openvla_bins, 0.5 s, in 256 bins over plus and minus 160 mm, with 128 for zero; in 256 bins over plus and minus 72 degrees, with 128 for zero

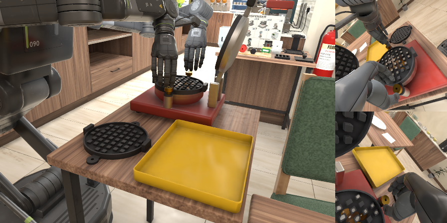R 4 -96 764, -4 91 42, 8 42 -90, 32, tips 15 24 124, 21 72 125, 4 71 125, -12 71 122, -28 73 109. L 83 -175 940, -5 91 42, 22 -40 89, 32, tips 15 -24 124, 21 -71 125, 4 -71 125, -12 -71 122, -27 -74 109. Base. Camera 1116, 5 -91 -42

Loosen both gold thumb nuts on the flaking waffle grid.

127 140 134 128 128 128 74 128 125 129 128 125 129 128 125 128 128 124 128 128 125 128 128 140 133 128 128 128 69 128 130 129 128 131 129 128 131 128 128 132 128 128 131 128 128 128 128
